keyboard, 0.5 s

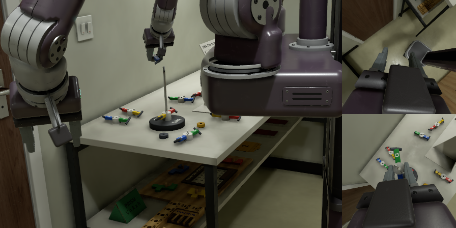R -73 293 1663, -20 72 66, 96 1 29, 29. L -202 253 725, -14 80 59, 97 0 22, 60. Base. Camera 1350, -2 29 96, 100 6 0

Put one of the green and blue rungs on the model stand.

R> d47 f4 s7 k6 e7 l1 x29
